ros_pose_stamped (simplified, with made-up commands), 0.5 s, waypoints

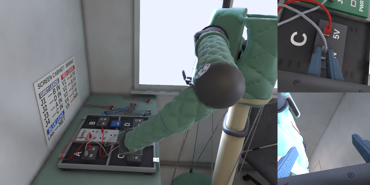R 243 -187 1178, 20 47 86, 98 -15 -14, 110. L 314 569 937, 26 -53 -81, -90 -44 0, 11. Base. Camera -107 1272 1664, 44 -80 -41, -88 -48 1
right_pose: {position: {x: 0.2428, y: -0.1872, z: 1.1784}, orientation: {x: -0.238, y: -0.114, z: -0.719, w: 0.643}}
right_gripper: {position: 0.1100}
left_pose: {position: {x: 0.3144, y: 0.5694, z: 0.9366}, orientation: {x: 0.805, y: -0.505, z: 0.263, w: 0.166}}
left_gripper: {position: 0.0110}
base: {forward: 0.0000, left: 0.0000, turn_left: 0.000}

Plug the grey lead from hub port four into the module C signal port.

right_pose: {position: {x: 0.2433, y: -0.1884, z: 1.1784}, orientation: {x: -0.238, y: -0.113, z: -0.719, w: 0.643}}
left_pose: {position: {x: 0.3121, y: 0.5713, z: 0.9275}, orientation: {x: 0.796, y: -0.499, z: 0.290, w: 0.184}}
left_gripper: {position: 0.0000}
base: {forward: 0.0000, left: -0.0001, turn_left: -0.001}
